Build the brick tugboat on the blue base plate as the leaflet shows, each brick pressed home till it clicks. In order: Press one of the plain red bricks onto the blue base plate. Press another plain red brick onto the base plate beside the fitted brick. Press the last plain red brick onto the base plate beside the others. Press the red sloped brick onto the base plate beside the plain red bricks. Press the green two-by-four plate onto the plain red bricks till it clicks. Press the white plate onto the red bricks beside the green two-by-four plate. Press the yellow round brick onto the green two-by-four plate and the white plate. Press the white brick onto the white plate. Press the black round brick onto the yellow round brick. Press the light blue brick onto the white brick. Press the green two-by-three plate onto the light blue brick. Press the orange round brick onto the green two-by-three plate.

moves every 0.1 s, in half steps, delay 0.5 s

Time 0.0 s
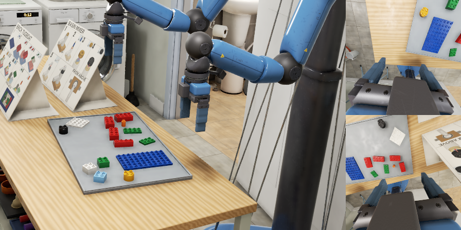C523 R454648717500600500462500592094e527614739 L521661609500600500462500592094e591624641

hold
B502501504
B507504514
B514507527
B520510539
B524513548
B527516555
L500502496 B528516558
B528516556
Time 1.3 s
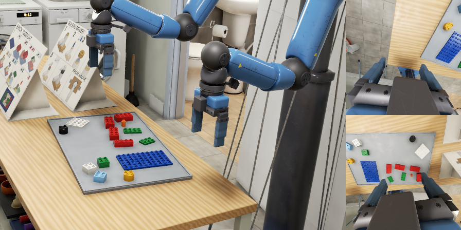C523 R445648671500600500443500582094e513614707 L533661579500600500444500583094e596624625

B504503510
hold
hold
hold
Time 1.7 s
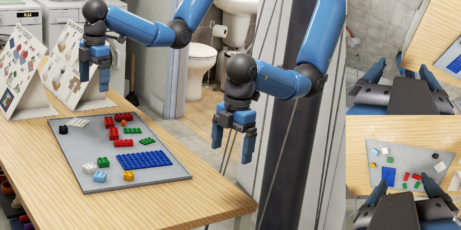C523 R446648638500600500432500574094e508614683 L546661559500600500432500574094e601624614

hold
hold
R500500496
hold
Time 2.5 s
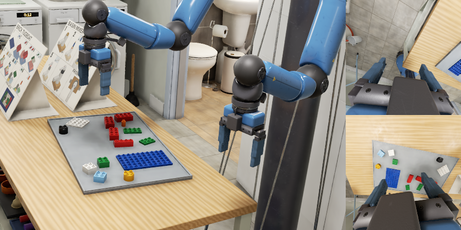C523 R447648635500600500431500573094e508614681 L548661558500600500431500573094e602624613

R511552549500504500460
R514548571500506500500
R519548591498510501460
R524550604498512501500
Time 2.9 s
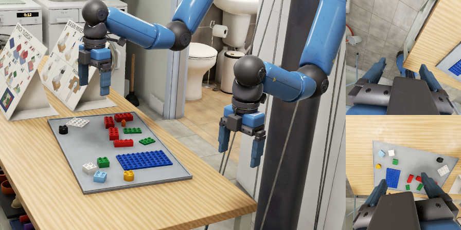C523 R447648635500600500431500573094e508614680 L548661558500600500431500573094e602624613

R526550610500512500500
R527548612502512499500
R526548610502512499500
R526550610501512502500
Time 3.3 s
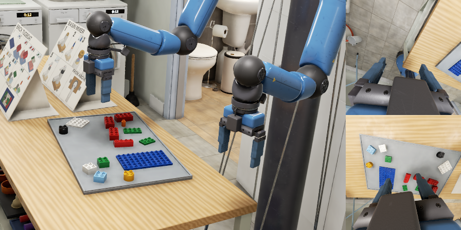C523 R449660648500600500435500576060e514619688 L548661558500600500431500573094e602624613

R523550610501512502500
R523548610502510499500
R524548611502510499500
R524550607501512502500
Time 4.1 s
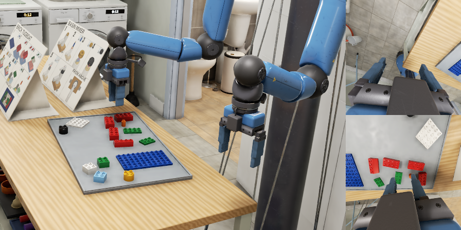C523 R461683700500600499450501587042e540628709 L548661558500600500431500573094e602624613

R500530516
R499514505
R500506500
hold
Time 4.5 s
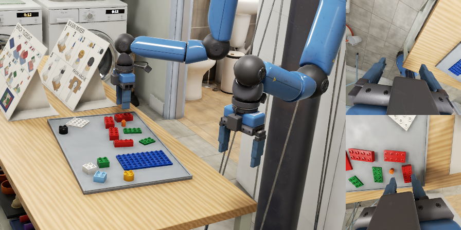C523 R465693717500600499456501590042e544628710 L548661558500600500431500573094e602624613

hold
R500500500
hold
hold
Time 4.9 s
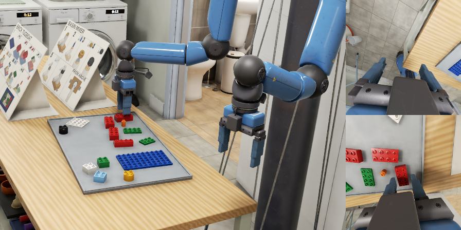C523 R465699720500600500457500590042e544628710 L548661558500600500431500573094e602624613

R500504496
R499510494
R500516496
R500520500
R500520500
R500518500
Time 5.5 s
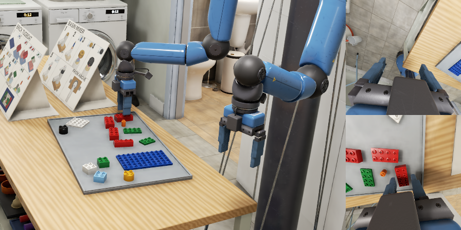C523 R465699720500600500457500590042e544628710 L548661558500600500431500573094e602624613

R500510500
hold
hold
R500498500500500500478
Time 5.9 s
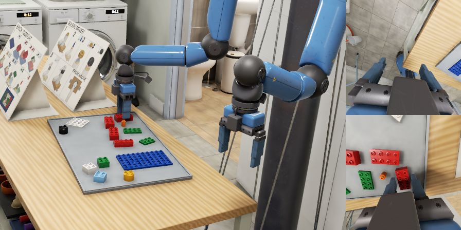C523 R465703719500600500457500590042e543628711 L548661558500600500431500573094e602624613

hold
hold
hold
hold
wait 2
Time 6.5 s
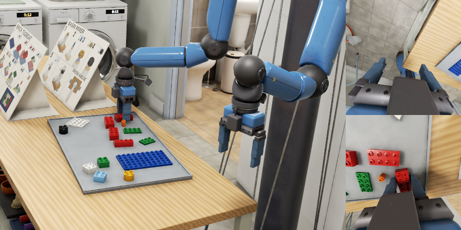C523 R465705719500600500457500590042e542628711 L548661558500600500431500573094e602624613

hold
R501470502
R502446499
R502458487500494500500
R504480472499486498500
R507490449499474498500
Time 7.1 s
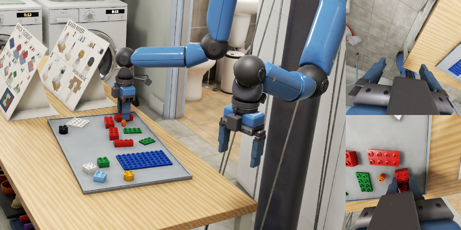C523 R465705719500600500457500590031e542628711 L548661558500600500431500573094e602624613

R508494428500464500500
R511494408498456501500
R512494395498450501500
R514496390500444500500
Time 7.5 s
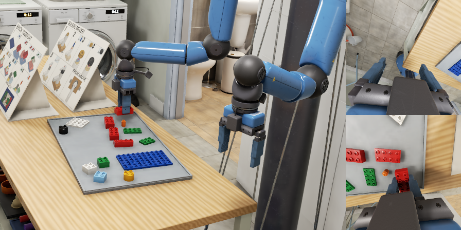C523 R465697718500600500455500589031e544628710 L548661558500600500431500573094e602624613

R515496387499444498500
R515498387497444499500
R512500386497444499500
R512502386497444499500
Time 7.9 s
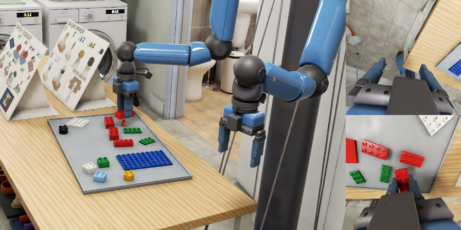C523 R467695703500600500434500575031e546628710 L548661558500600500431500573094e602624613

R514500385498444501500
R515502387500444500500
R512504391499446498500
R509504402497452499500
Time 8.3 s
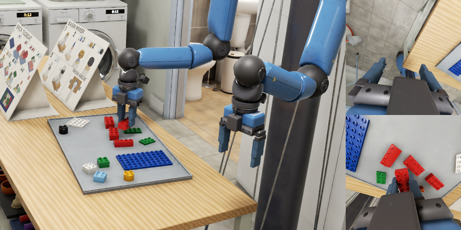C523 R470695678500600500409500541031e543628709 L548661558500600500431500573094e602624613

R510506418498458501500
R507508440498470501500
R504508463499482498500
R503512485499492498500
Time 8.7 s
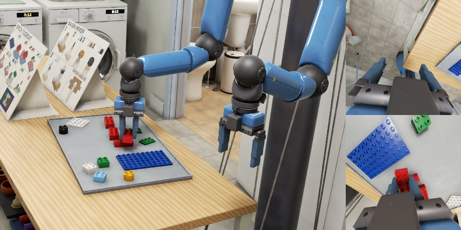C523 R473695653500600501400500499031e536627702 L548661558500600500431500573094e602624613

R501516497
R500514500
R500508500
R500504500
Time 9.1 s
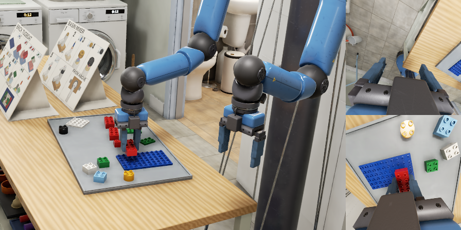C523 R475697635500600500405500468031e530625692 L548661558500600500431500573094e602624613

hold
hold
hold
R501504502
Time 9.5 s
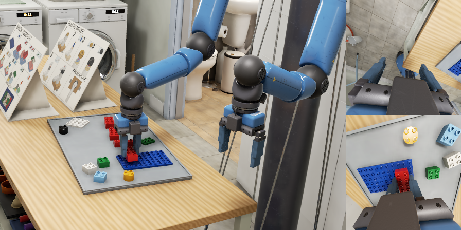C523 R476700633500600500407500465031e528624690 L548661558500600500431500573094e602624613

R501510502501500502500
R501510502
R500510500
R500512500
R501514502502500499500
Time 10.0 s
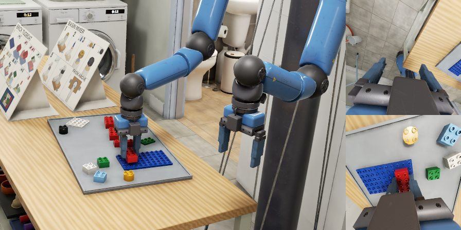C523 R476701632500600500406500465031e528624690 L548661558500600500431500573094e602624613

R501520502
R501526502
R501526502
R501522502501500497500
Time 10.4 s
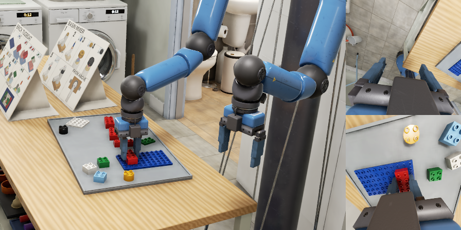C523 R476703633500600500406500465031e528624690 L548661558500600500431500573094e602624613

hold
hold
R501510502500500500500
R501502502498500501510
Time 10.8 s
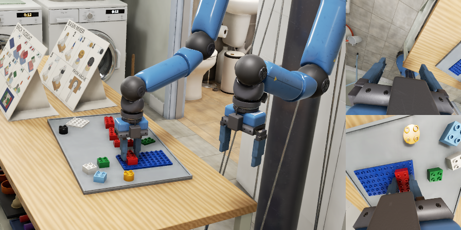C523 R476703633500600501407500465031e527624689 L549660558500600500431500573094e602624613

R501500502
hold
hold
R501494502
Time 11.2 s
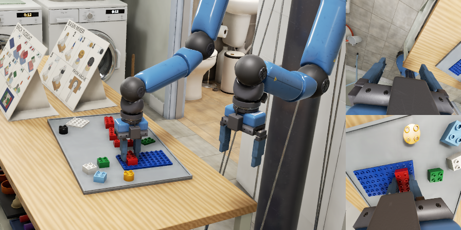C523 R476703633500600501407500464031e527624689 L549661558500600500431500573094e602624613

R500476500
R498460501500502500533
R495468512500508500500
R493486527500518500500
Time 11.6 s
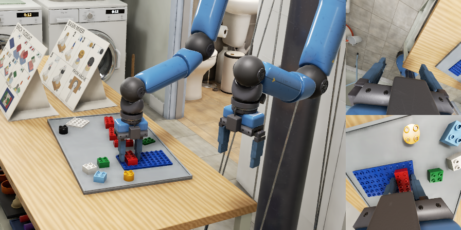C523 R476704633500600500407500464041e528624690 L548661558500600500431500573094e602624613

R486492550500534500500
R477492572500548500500
R472494591500562500500
R469494602500570500500
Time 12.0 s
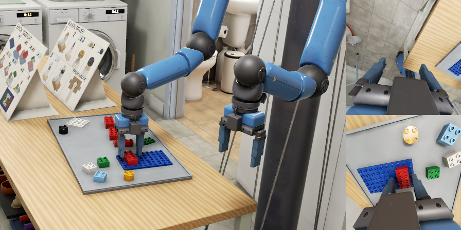C523 R476698633499600500406499466062e529625692 L548661558500600500431500573094e602624613

R466496608500574500500
R466498611502576499500
R466500611502576499500
R466502608501576502500
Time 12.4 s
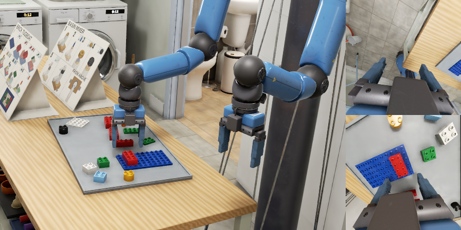C523 R472696646500600500400500495074e533626699 L548661558500600500431500573094e602624613

R466504608501576502500
R466504608502574499500
R469506597502566499500
R473506581501554502500
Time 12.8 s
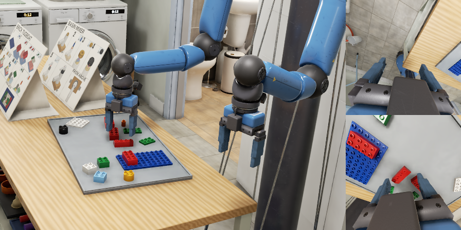C523 R465695667500600499410500544074e535627704 L548661558500600500431500573094e602624613

R482508557501540502500
R488508535502524499500
R493508516502512499500
R498506504
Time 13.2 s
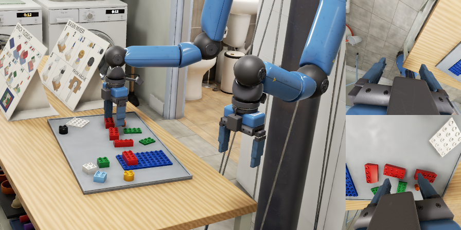C523 R458696691500600499449501586074e535628708 L548661558500600500431500573094e602624613

R500506500
hold
hold
hold
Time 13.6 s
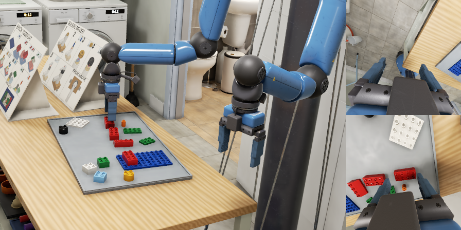C523 R453698704500600499479501598074e532627709 L548661558500600500431500573094e602624613

R501516502
R501530502
R500528500
R500520500
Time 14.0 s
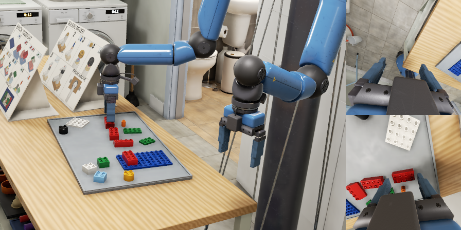C523 R453699705500600500481500598074e532627709 L548661558500600500431500573094e602624613

R500510500
hold
hold
R500498500500500500478
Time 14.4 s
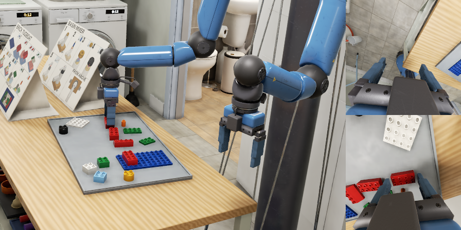C523 R453703705500600500481500598074e531627709 L548661558500600500431500573094e602624613

hold
R500500500
hold
hold
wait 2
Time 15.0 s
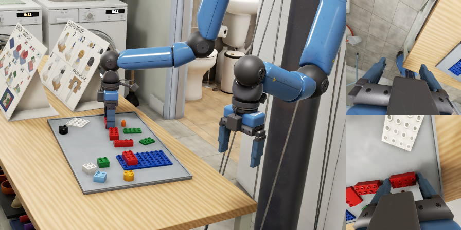C523 R453705705500600500481500598074e530627709 L548661558500600500431500573094e602624613

hold
R500470500
R501444497
R507456489500498500500
R514478476
R521488453500496500500
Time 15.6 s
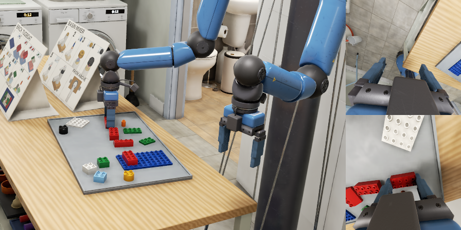C523 R453705705500600500481500598063e530627709 L548661558500600500431500573094e602624613

R529488432500494500500
R539490412500494500500
R544492402500494500500
R547494395497494499500
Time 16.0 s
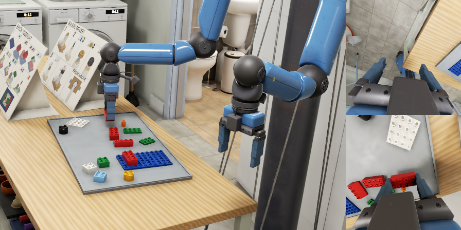C523 R454697704500600500480500598063e533627709 L548661558500600500431500573094e602624613

R549494394497494499500
R546496394499492498500
R546498394499492498500
R546500394497494499500
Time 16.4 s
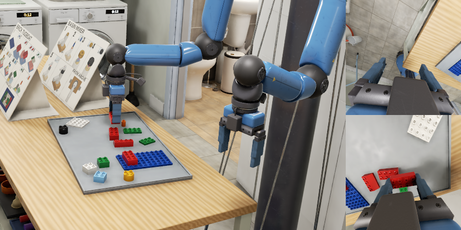C523 R460694690500600501476499597063e538628708 L548661558500600500431500573094e602624613

R544500397497494499500
R541502408500494500500
R533502422500494500500
R523504445
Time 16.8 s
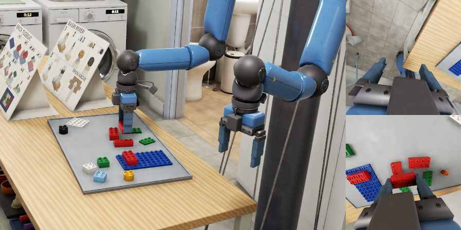C523 R472693664500600501471499596063e539628705 L548661558500600500431500573094e602624613

R515504466497498499500
R507506484
R502508496
R500508500
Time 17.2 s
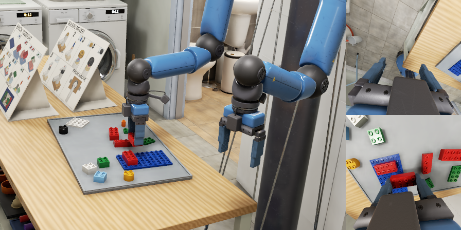C523 R482694642499600501466499594063e536627699 L548661558500600500431500573094e602624613

R500506500
hold
hold
hold
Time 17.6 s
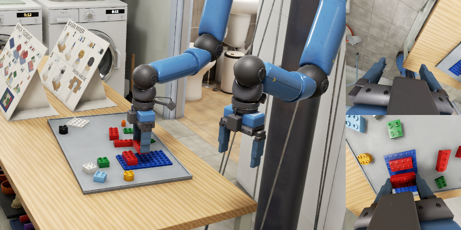C523 R484695636500600500465500594063e536627697 L548661558500600500431500573094e602624613

R498514501
R498526501
R497526499
R496522498
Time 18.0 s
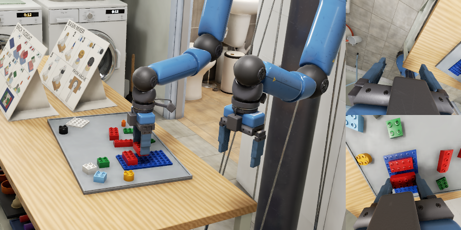C523 R484696636500600500465500594063e535627697 L548661558500600500431500573094e602624613

R497516499
R498510501
R500510500502500499500
R500514500
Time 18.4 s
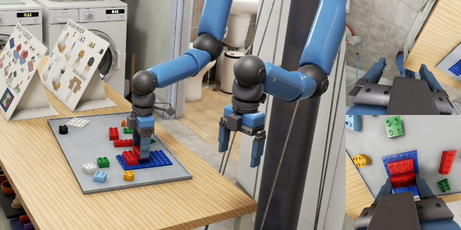C523 R484700636500600500465500594063e535626696 L548661558500600500431500573094e602624613

R501520502
R501524502
R501526502501500497500
hold
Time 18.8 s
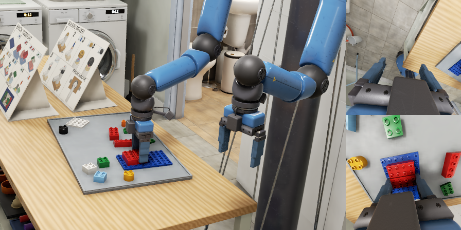C523 R484703636500600500465500594063e534626695 L548661558500600500431500573094e602624613

hold
R501510502500500500500
R501502502498500501510
R500500500
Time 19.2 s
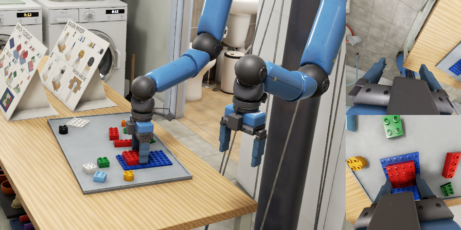C523 R484703636500600500465500594063e533626694 L548661558500600500431500573094e602624613

hold
hold
hold
hold
